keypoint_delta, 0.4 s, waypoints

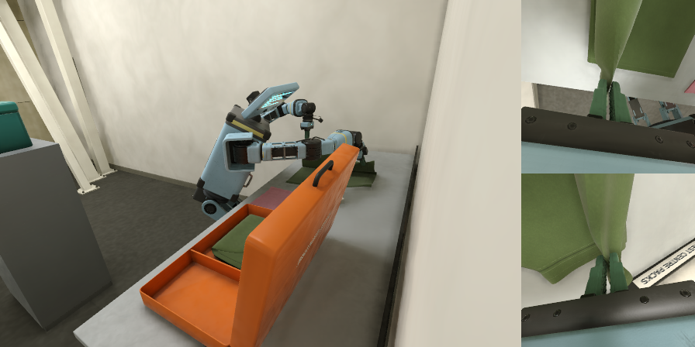R 576 570 1426, 44 85 28, 41 -47 78, 7. L 278 473 1658, -6 99 -9, -52 -11 -85, 6. Base. Camera 678, -3 39 92, 100 7 0

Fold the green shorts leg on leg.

R497503494502497506498501499 L488500479506502510511499518 B500500500
